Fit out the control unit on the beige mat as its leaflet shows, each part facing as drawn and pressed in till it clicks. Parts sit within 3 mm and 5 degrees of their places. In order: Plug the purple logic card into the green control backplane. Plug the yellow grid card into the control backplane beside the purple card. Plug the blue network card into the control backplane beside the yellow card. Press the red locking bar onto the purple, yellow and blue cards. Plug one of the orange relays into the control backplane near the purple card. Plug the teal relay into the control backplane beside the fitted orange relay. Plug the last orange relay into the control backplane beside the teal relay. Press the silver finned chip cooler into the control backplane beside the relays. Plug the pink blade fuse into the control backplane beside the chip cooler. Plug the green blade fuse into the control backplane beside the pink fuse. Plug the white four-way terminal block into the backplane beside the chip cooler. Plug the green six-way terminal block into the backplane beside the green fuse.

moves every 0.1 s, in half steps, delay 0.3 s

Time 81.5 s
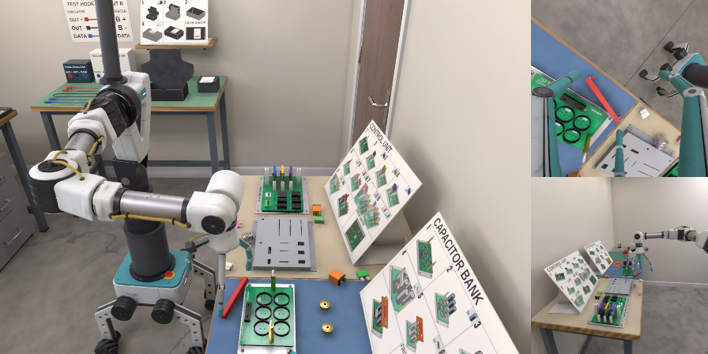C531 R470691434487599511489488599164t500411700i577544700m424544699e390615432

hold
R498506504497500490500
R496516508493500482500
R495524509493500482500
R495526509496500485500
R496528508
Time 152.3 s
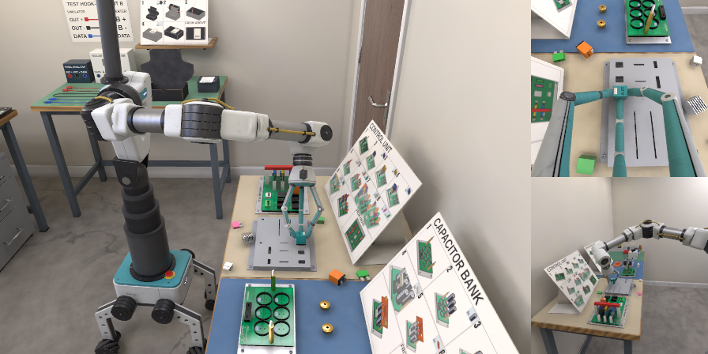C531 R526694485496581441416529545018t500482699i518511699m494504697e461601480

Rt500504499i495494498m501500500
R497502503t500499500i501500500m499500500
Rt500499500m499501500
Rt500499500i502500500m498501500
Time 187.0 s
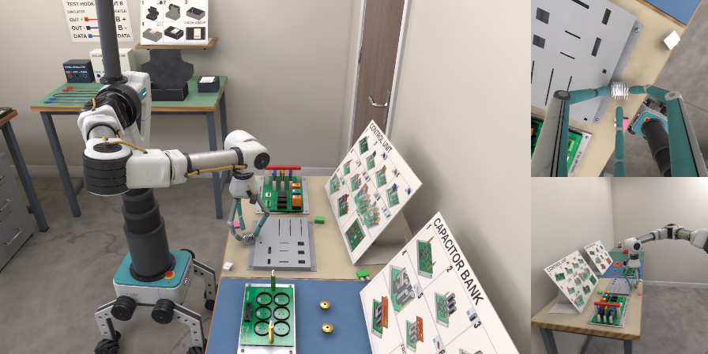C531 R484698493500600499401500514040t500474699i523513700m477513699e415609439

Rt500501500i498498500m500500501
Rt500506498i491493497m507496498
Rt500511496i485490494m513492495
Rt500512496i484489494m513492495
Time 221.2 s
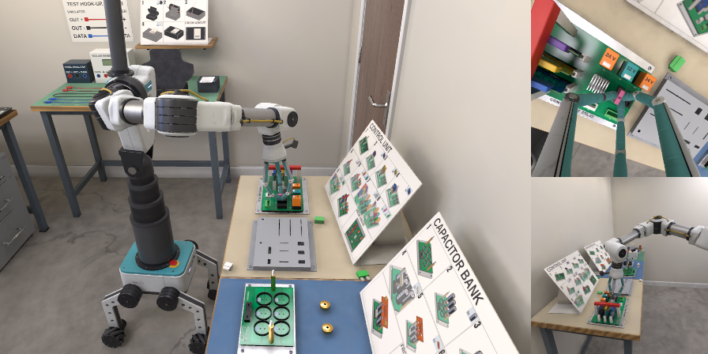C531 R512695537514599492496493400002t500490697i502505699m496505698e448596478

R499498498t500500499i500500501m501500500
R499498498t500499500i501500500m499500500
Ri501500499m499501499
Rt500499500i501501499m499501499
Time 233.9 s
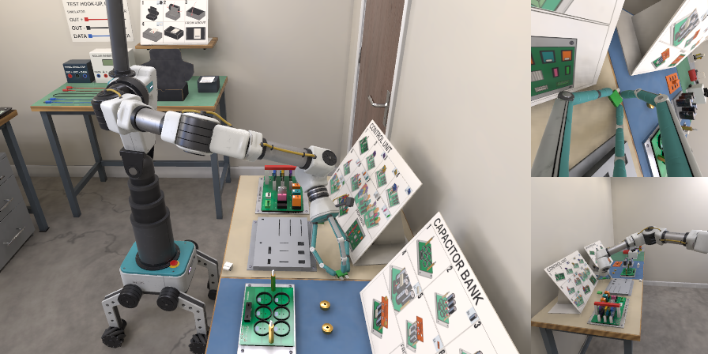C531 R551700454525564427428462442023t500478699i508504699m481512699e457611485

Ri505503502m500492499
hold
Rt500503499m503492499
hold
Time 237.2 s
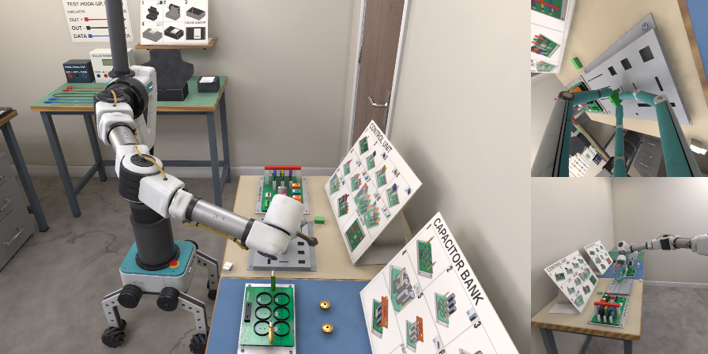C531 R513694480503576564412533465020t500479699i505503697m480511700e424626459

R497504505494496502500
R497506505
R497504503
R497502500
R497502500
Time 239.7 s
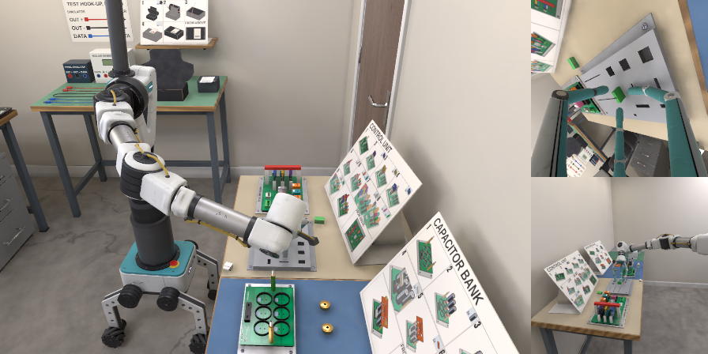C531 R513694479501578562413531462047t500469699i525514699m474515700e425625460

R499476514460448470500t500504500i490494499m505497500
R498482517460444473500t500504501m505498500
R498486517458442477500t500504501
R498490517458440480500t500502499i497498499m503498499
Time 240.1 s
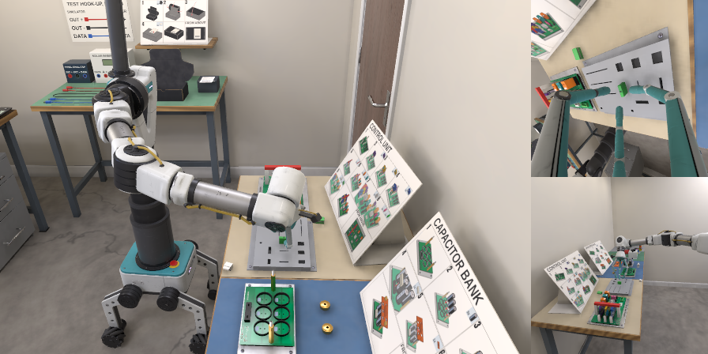C531 R512688480501589546430534437038t500474699i521512700m478512700e423618458

R498492517458438483500t500502500i499500500m500499500
R497496515459438487500t500501500
R497500515462442492500e519476511
R499504511468450495500
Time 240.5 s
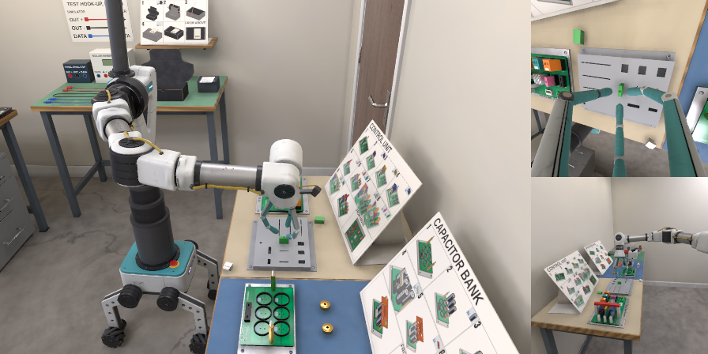C531 R513687481500597526457524413030t500478699i518510699m482511699e422615458

R499502508475462497500
R497502505484478500500
R498498504
hold
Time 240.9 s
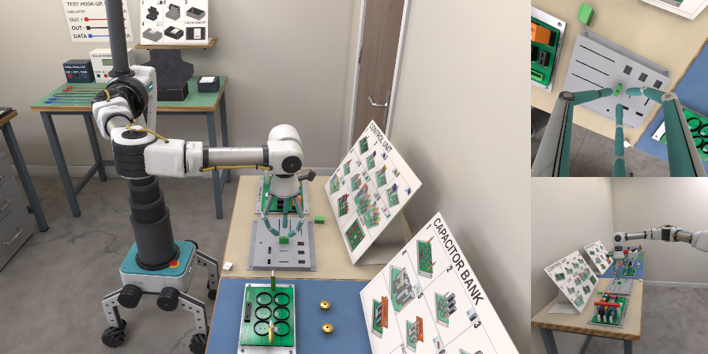C531 R513688481500600505489505401030t500478700i518511699m481510699e425610459

hold
hold
hold
hold
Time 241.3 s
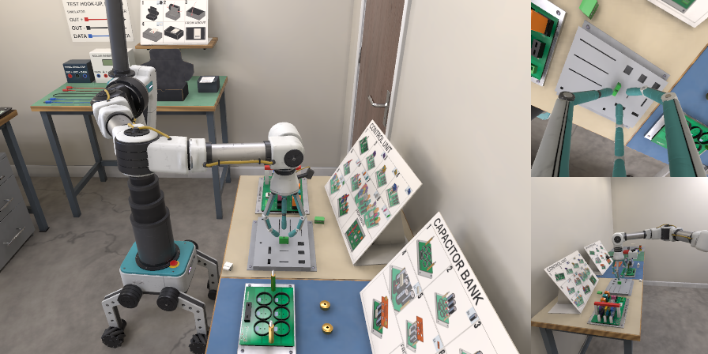C531 R513688481500600500496500400030t500478700i518511699m481510699e426609460

R497512503500498497500
R497526505
R497538505
R498538504499498498500
R500528503
R498516501t500503500i498499500m503499500
Rt500505500i496498500m505498500
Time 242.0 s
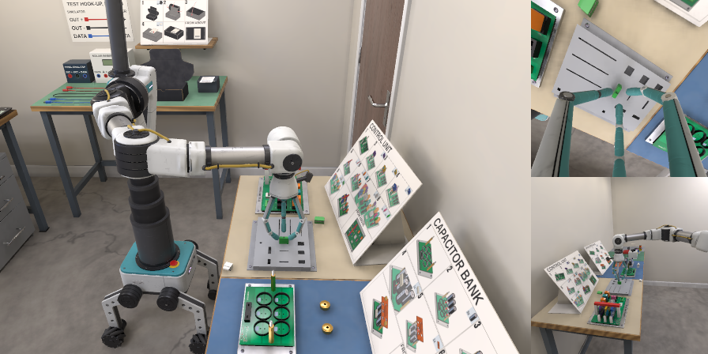C531 R512692481501600500497500400030t500478700i518511699m481510699e425611459

Rt500505500i496498500
Rt500505500i496498500m504497500
Rt500505500i496498500m504497500
Rt500505500i496498500m504497500
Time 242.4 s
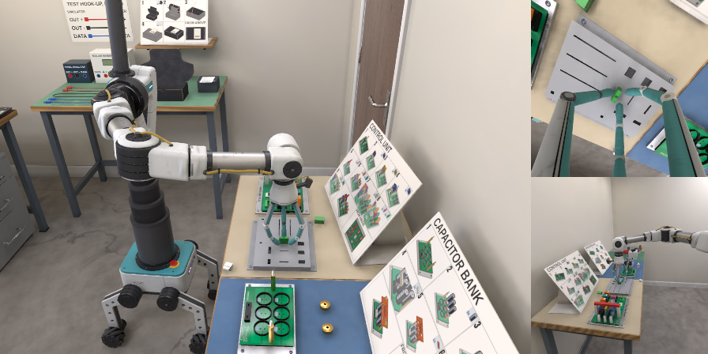C531 R513696481501600500498500400025t500481700i516510699m484509699e426612459

Rt500500499i497497500m504498500
Rt500499500i496497501m501500500
Ri496497500
Ri495497500m499500500
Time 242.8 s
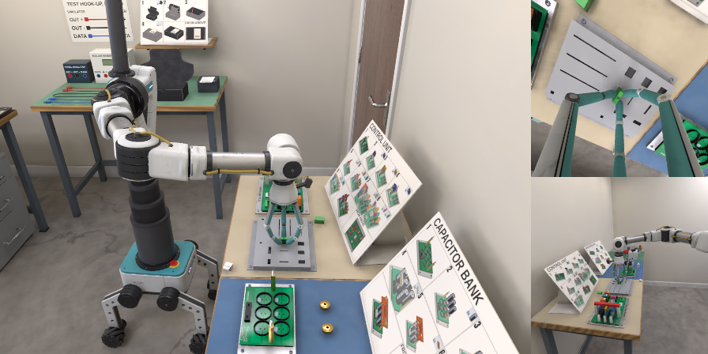C531 R513696481501600500498500400014t500487700i512507699m488506700e426612459

Ri494496500
hold
Rt500507498i495496497m506497498
Rt500513495i489492493m514492494
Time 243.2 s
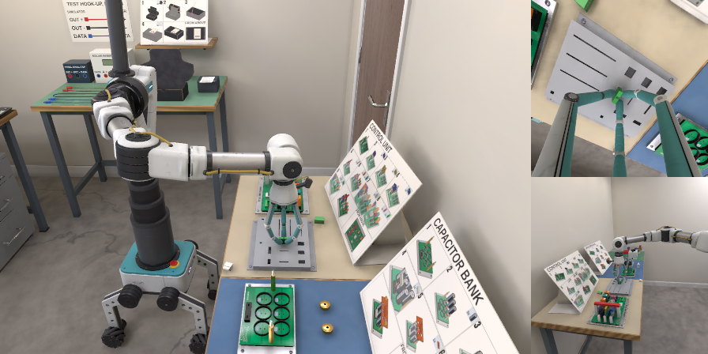C531 R513696481501600500498500400012t500485700i508505700m489506700e426612459

Rt500518493i481488489m520489491
Ri481487490m517489492
hold
hold
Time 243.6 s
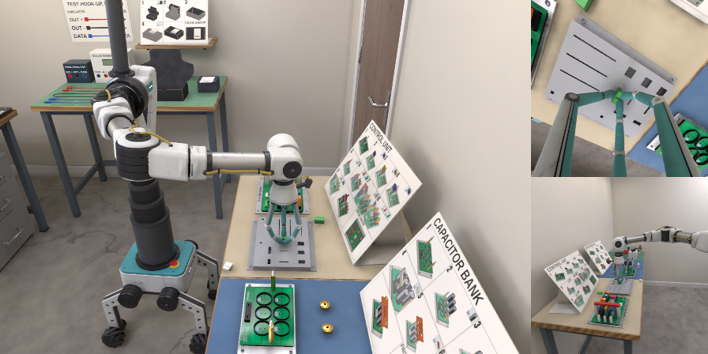C531 R513696481501600500498500400005t500486699i504504699m493504698e426612459

R497472503i482487490
R498450507
R498438535497500503500
R500446570495500504500
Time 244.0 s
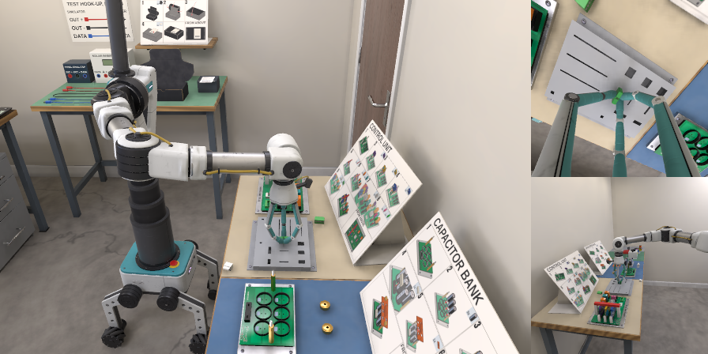C531 R513696481501600500498500400004t500487699i503504699m495504698e426612459

R502462604494500505500
R501476622494500505500i483486490e553482534
R499486632494500505500e557484539
R499494635494500505500e562488545
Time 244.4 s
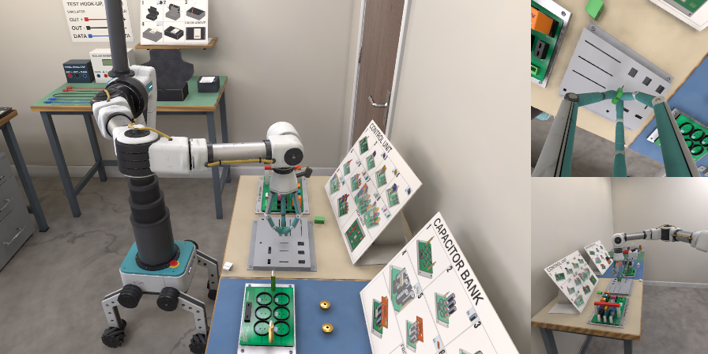C531 R512688486500600499498499400003t500487699i503504699m494504698e427610460

R500500634495500504500e567494551
R501506628495500504500e563496552
R498516609495500504500
R498520584495502504500
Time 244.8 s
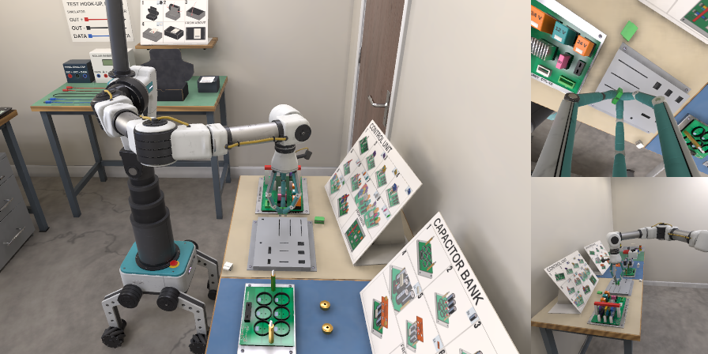C531 R513685510497600494498494400003t500487699i503504699m494504698e440606469

R497516551
hold
R498500507500500500500i484486491
R497498503
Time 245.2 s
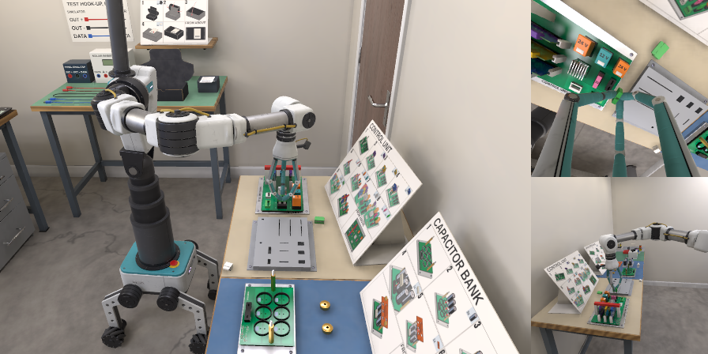C531 R513688527495599491497491400003t500487699i503504699m494504698e449606477

hold
hold
hold
hold
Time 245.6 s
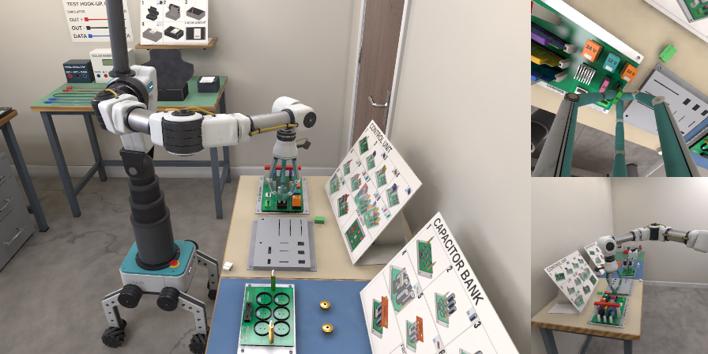C531 R513689529494599491497491400003t500487699i503504699m494504698e450606478

hold
R498502501503498497500t500520492i479483488m522487489
R499506498507494497500t500521492i478482487m523486488
R499510498
R499510498
R498510501
R498510504
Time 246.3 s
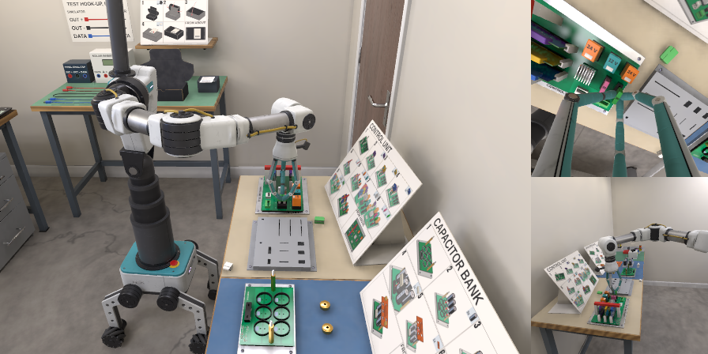C531 R513690529496600494499494400003t500488699i503504699m495504698e449607477

hold
R498504501500500500500
hold
hold
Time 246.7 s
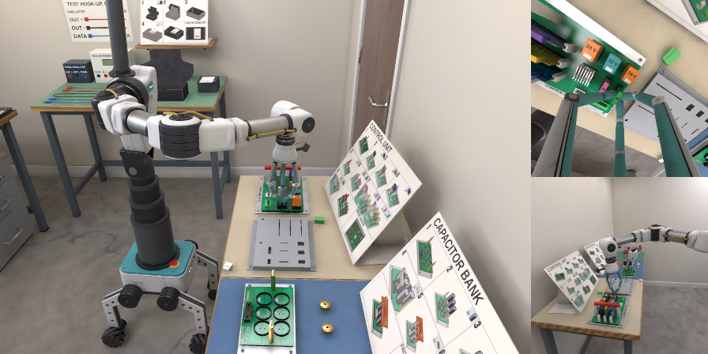C531 R513692529496600495500495400003t500488699i503504699m495504698e448608476

R498510501t500525490i473479484m527483485
R497516503500500500500t500535483i461473473m539477475
R497520503t500537482i460472471m540476473
R496522501i459471470m540475473
R497524500t500535483i460471471
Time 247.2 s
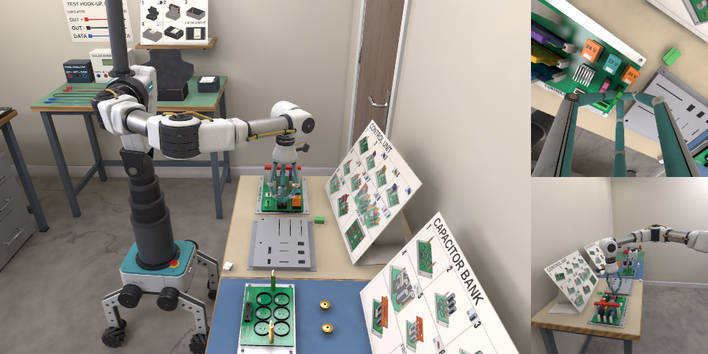C531 R513692529496600495500495400002t500489698i503504698m496504697e448609476

R497528500i458472470
R497534500t500536483
R496536501t500535483i458472470
hold
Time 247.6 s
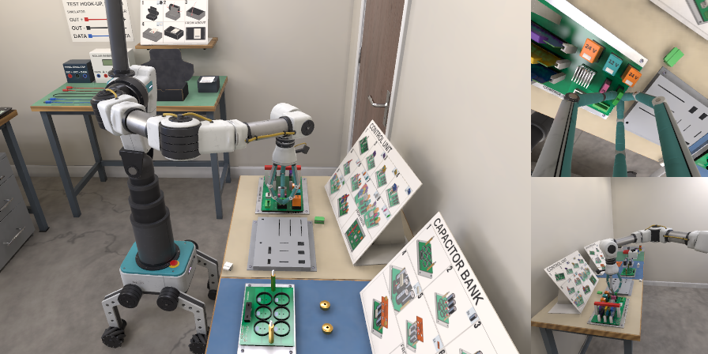C531 R513694529497600495500495400002t500490697i502505698m496505697e448609476

hold
hold
R497518497t500531486i462473473m537475476
R497508497t500521492i474481484m525483486
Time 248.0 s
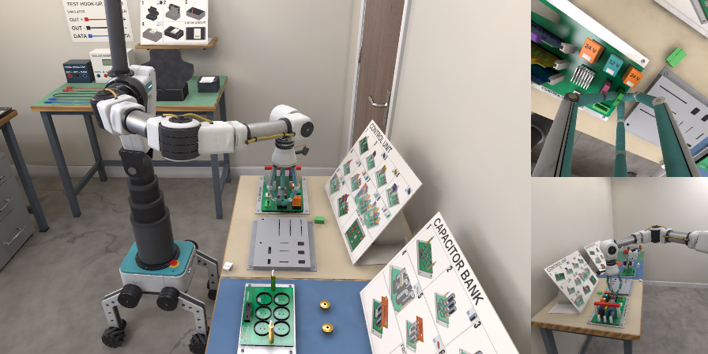C531 R513695529497600495500495400002t500491696i502506698m496506697e448610476

R497502497t500507498i490493496m509494497
R499498498t500500499i500501500m500501500
R497498500t500500499i501501500m500501500
Rt500500499i501501500m499501500
Rt500499500i501501500m499501500
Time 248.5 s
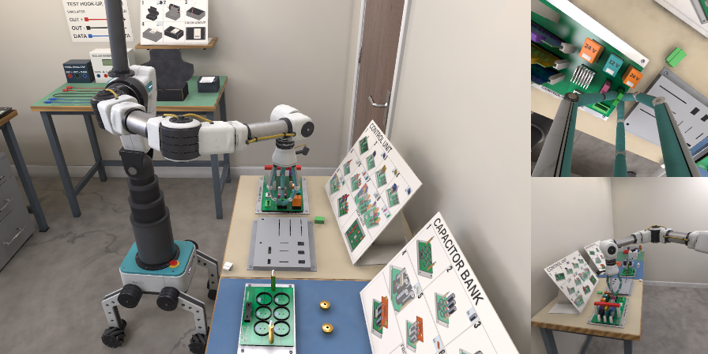C531 R513695529496600495500495400004t500489697i503506699m495506697e448610476

hold
Ri500500499
Rt500501500
R497482503
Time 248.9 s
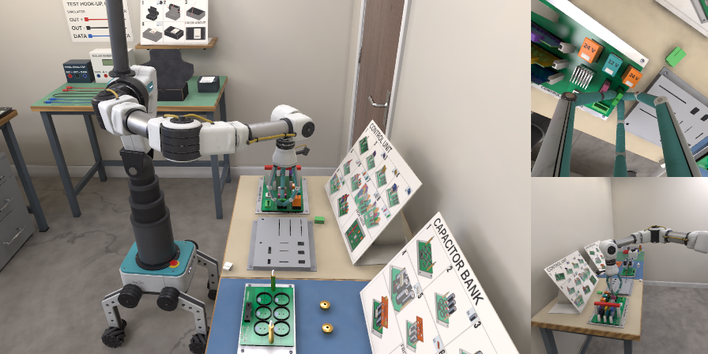C531 R513695529496600495500495400010t500486697i505508699m493508698e448610476

R498458501
R491444492491492505500t500502499
R479450474476478512500e511460517
R460468447465468520500t500493501i509504500m493503500
R446484420462466523500t500488502i515506501m488505501
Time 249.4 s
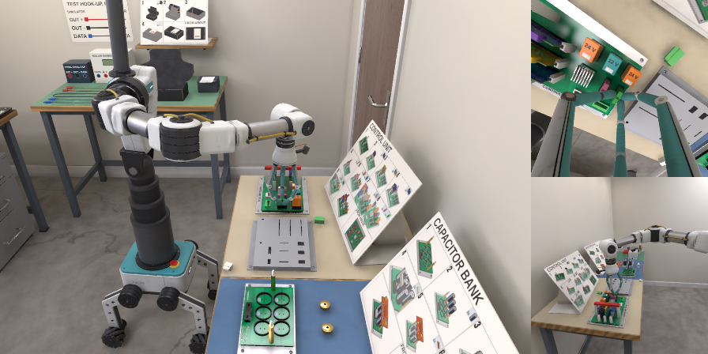C531 R513693529496600495500495400010t500486697i505508698m492508698e448609476

R434494399465468523500t500490502i514504501m489504501
R427502387468472524500t500496502m493502501
R424508387470474524500
R424512387473476524500
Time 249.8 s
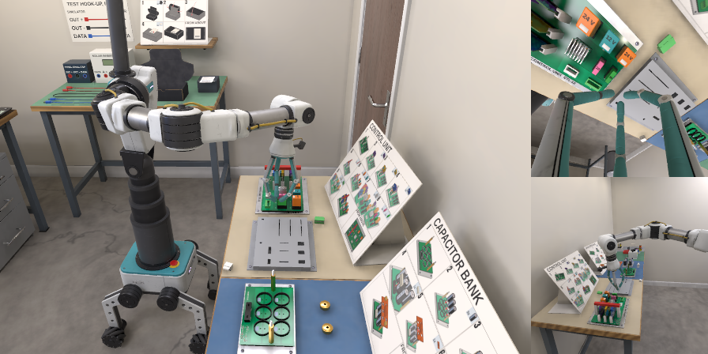C531 R506686517488596475519478404029t500478698i516512699m484511698e447602476

R425514388473476524500
R425518388473478524500e457504466
R425524388473478527500e460502470
R429530390471476531500e472510479
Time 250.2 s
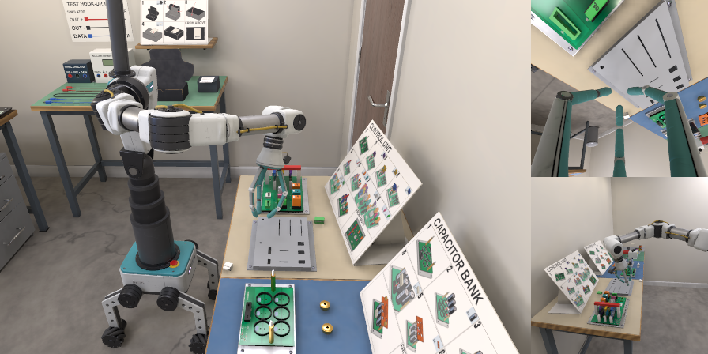C531 R494687499482589459535467412036t500476699i521512699m479512699e442602471

R438532404471476534500e486514489
R452534425471478534500
R471524454477482529500
R484516480t500499500
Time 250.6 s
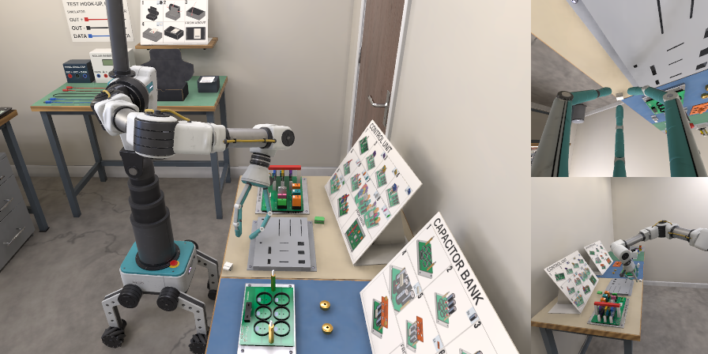C531 R481690478475578443552461424036t500476699i521512699m479512699e435603466

hold
hold
hold
hold
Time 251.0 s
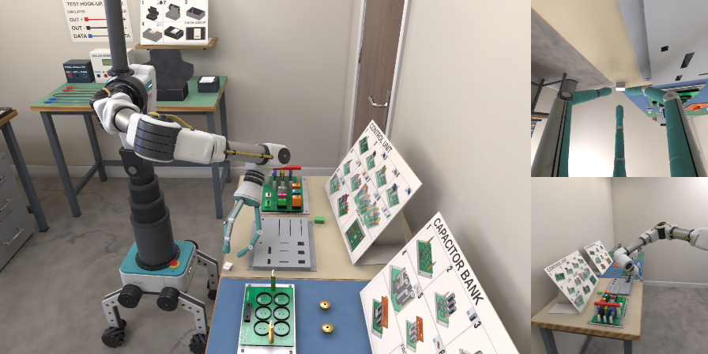C531 R475695467470564430567462436036t500475699i521512699m479512699e437605467

hold
hold
R496504495499502498500
R496510488499504498500
R493516482
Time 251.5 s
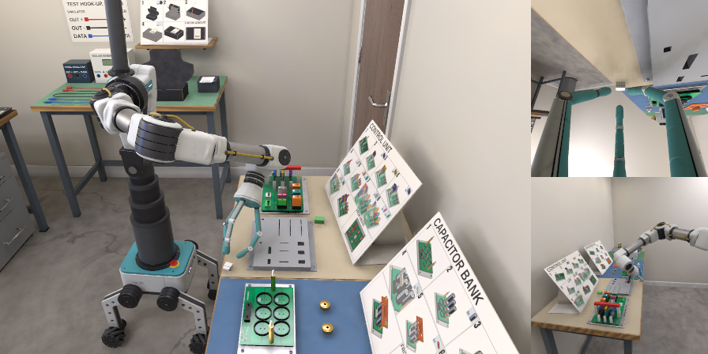C531 R475695467470564430567462436036t500475700i521512699m479512699e437605467

R492516481
R491516482
R491514482
R491512486
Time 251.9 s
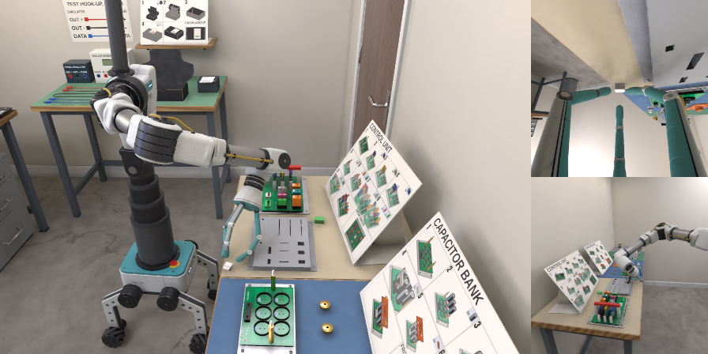C531 R474697464469564430566461435036t500475700i521512699m479512699e436606466

R495506491t500503500i498499500m501499500
Rt500505500i496498500m503498500
Rt500505500i497497500
Rt500505500i497497500m503498500
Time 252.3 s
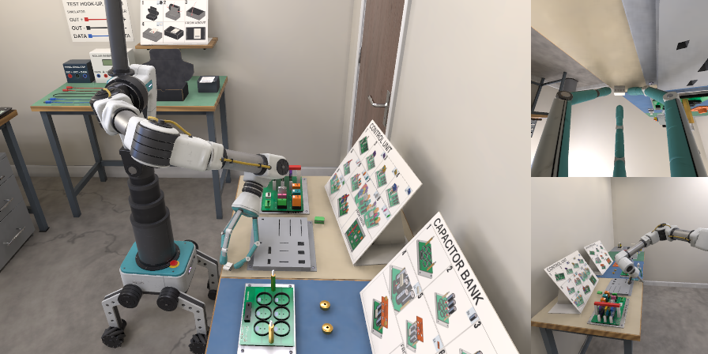C531 R473700461469564430566461435035t500476699i520512699m479512699e434607465

Rt500505500i496498500m503498500
Rt500505500i496498500m503498500
Rt500499500i501500500m503498501
Rt500499500m503498501
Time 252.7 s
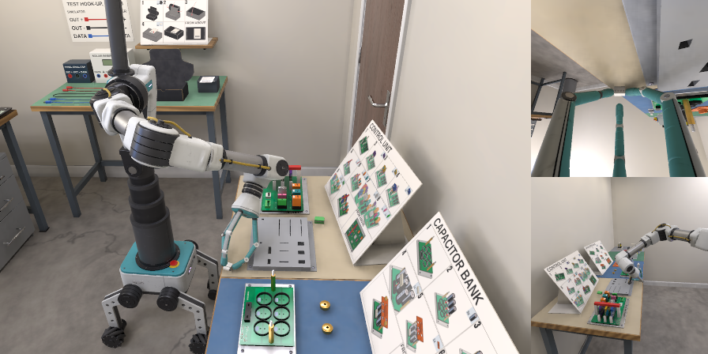C531 R473700461469564430566461435025t500482700i517510699m483510699e434607465

Rm504498500
Rm505497500
Rm505497500
Rm505497500
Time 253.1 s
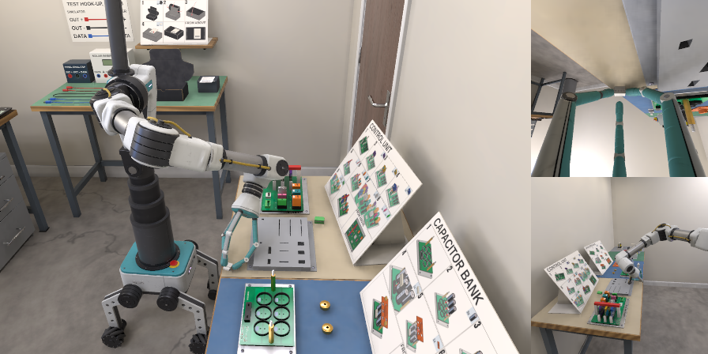C531 R473700461469564430566461435023t500482700i517510700m487507700e434607465

Rm505497500
Rm505497500
Rt500504499i496498499m504498498
Rt500511497i488493496m510494495
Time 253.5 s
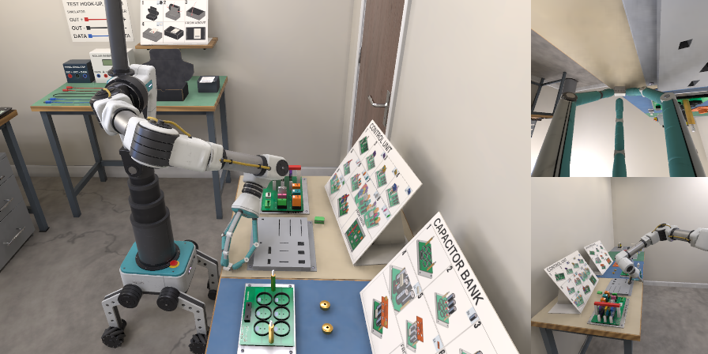C531 R473700461469564430566461435018t500482700i517510700m493504700e434607465

Rt500517494i480488492m516491491
Rt500517494i479486492m516491492
Rt500513495i483487493m512493494
Rt500510497i487488495m509495496
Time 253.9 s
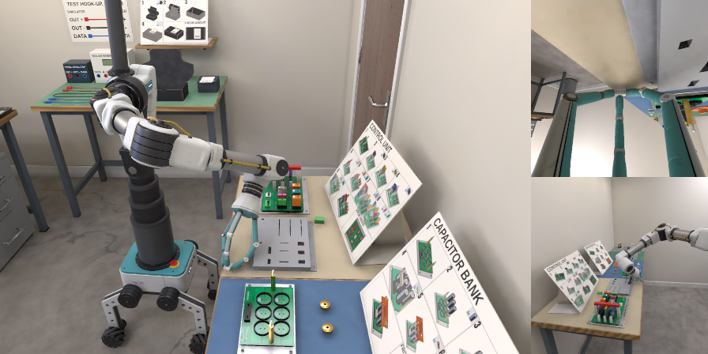C531 R473700461469564430566461435009t500485699i515510699m500500697e434607465

hold
hold
R497472503i487487494
R497450503502500496500
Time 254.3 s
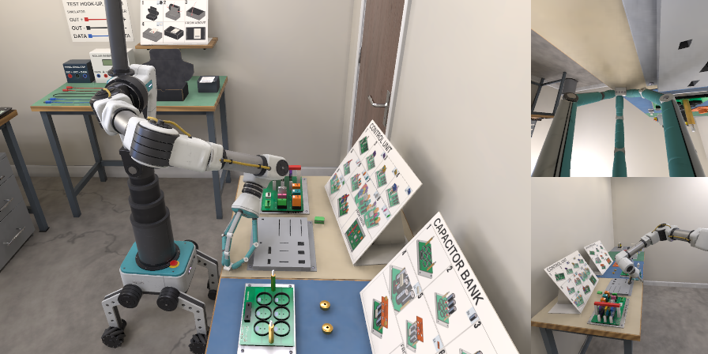C531 R473700461469564430566461435009t500486699i514511699m500500697e434607465

R498446501505506481500
R500460500511514463500
R507476499515522449500
R514482499519526441500
